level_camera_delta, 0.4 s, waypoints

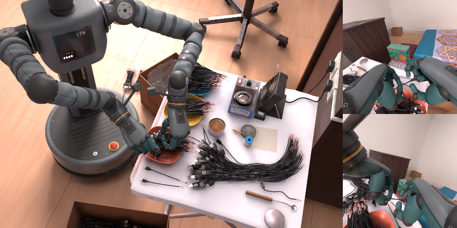R -25 1093 610, 59 79 -16, 34 -42 -84, 7, tips 18 31 106, 18 63 108, 6 44 72, -10 39 63, -22 40 57. L -1 1099 626, -40 89 -20, -45 0 89, 0, tips 17 -39 106, 19 -52 108, 7 -45 64, -10 -41 58, -22 -41 53. Camera 1218, 2 83 56, 100 -2 0

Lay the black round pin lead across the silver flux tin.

R481479503500500500517t499488501i498512499m500500502r500501502l500500502 L518499510500499499501t501496498i501504498m500500500r500500500l501500500
